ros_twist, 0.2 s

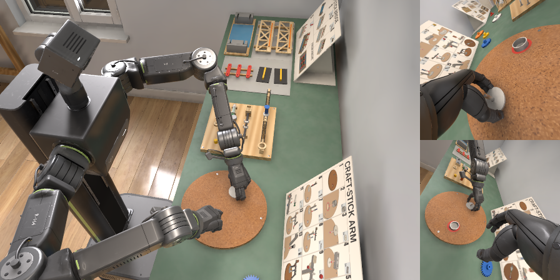R 479 -242 197, 0 0 -100, 56 83 0, 47, tips 13 10 104, 20 69 106, 5 69 105, -9 34 55, -18 33 50. L 527 -6 9, 0 -1 -100, -53 85 -1, 47, tips 13 -8 104, 20 -67 105, 5 -68 105, -9 -36 47, -18 -35 43. Base. Camera 604 -599 1014, -16 62 -77, 98 20 -5

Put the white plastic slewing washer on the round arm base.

right_twist: {linear: {x: 0.000, y: 0.000, z: 0.000}, angular: {x: 0.00, y: 0.00, z: 0.00}}
right_gripper: {position: 0.047}
right_thumb: {thumb_x: 0.000, thumb_y: 0.000, thumb_z: 0.000}
right_index: {index_x: 0.000, index_y: 0.000, index_z: 0.000}
right_middle: {middle_x: 0.000, middle_y: 0.000, middle_z: 0.000}
right_ring: {ring_x: 0.000, ring_y: 0.000, ring_z: 0.000}
right_little: {little_x: 0.000, little_y: 0.000, little_z: 0.000}
left_twist: {linear: {x: -0.005, y: 0.001, z: 0.001}, angular: {x: 0.00, y: 0.00, z: 0.00}}
left_gripper: {position: 0.047}
left_thumb: {thumb_x: 0.004, thumb_y: 0.057, thumb_z: 0.005}
left_index: {index_x: 0.005, index_y: -0.030, index_z: 0.005}
left_middle: {middle_x: 0.000, middle_y: -0.030, middle_z: 0.005}
left_ring: {ring_x: 0.000, ring_y: 0.000, ring_z: 0.000}
left_little: {little_x: 0.000, little_y: 0.000, little_z: 0.000}
cmd_vel: {linear: {x: 0.000, y: 0.000}, angular: {z: 0.00}}
